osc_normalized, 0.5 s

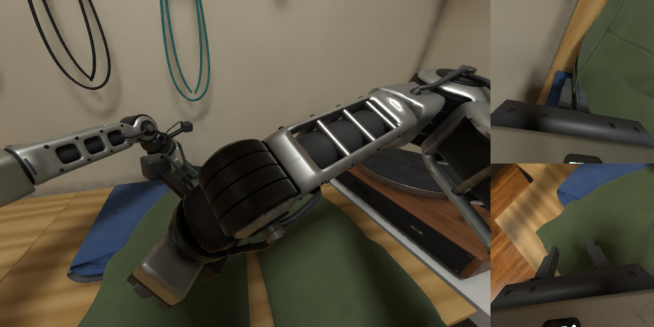R 311 54 893, 33 51 -79, 83 -56 -1, 53. L 647 14 844, 32 -48 -81, -95 -19 -27, 4. Base. Head -14 29. Camera 128 -22 1145, 85 -22 -48, -25 -97 0

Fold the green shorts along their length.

[-0.192, 0.548, -0.209, -0.131, 0.080, -0.138, 0.00, 0.000, 0.000, 0.000, 0.000, 0.000, 0.000, 0.90, 0.000, 0.000, 0.000, 0.000, 0.000]
